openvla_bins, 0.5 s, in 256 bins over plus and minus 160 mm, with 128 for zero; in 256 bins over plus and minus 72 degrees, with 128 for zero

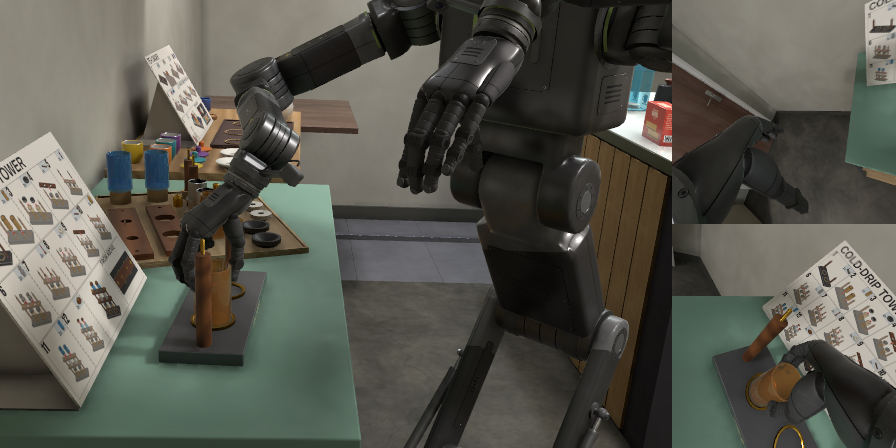R -186 80 1110, -4 95 32, -84 14 -53, 49, tips 15 14 124, 24 78 125, 6 78 125, -10 43 56, -22 42 51. L 113 -58 774, -5 95 32, 69 -20 70, 96, tips 15 12 123, 21 -106 124, 4 -106 125, -13 -107 122, -28 -104 102. Base. Camera 528, 4 -95 -31

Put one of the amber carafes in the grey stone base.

128 129 128 128 128 128 144 126 107 131 129 140 130 128 139 131 128 128 128 128 128 128 128 128 128 128 128 128 255 128 128 128 128 128 128 128 128 128 128 128 128 128 128 128 128 128 128
